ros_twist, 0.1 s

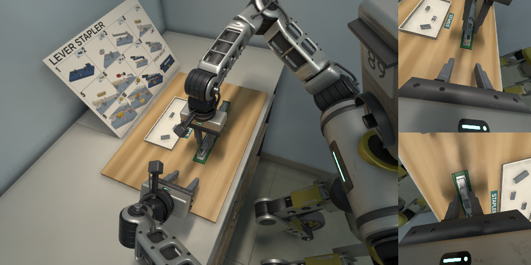R 408 -137 51, 0 0 -100, 92 -38 0, 24. L 457 -18 47, -31 -76 -57, -92 38 0, 48. Base. Camera 377 280 607, 7 -63 -78, -100 -3 -6

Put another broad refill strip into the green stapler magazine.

right_twist: {linear: {x: 0.014, y: 0.004, z: 0.070}, angular: {x: -0.05, y: -0.04, z: -0.08}}
right_gripper: {position: 0.024}
left_twist: {linear: {x: 0.000, y: 0.000, z: 0.000}, angular: {x: 0.00, y: 0.00, z: 0.00}}
left_gripper: {position: 0.048}
cmd_vel: {linear: {x: 0.000, y: 0.000}, angular: {z: 0.00}}
